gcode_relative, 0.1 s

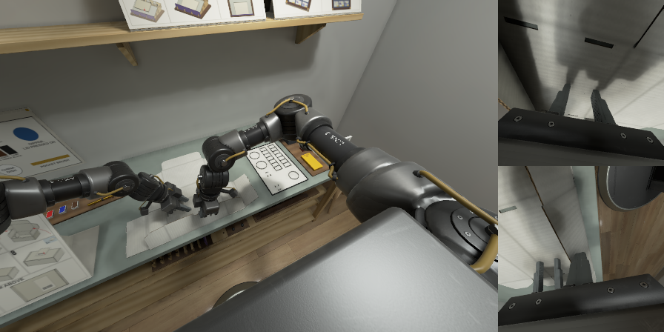R 449 6 66, 3 36 -93, -100 -1 -3, 0. L 547 61 18, 1 -43 -90, 100 1 0, 40. Base. Head -25 48. Camera 118 -33 651, 61 -28 -74, -42 -91 0

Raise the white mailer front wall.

T1 G91 G1 X-6.5 Y-1.2 Z10.4 A-0.1 B1.9 C0.0 S0.0
T2 G91 G1 X0.0 Y0.0 Z0.0 A0.0 B0.0 C0.0 S40.0
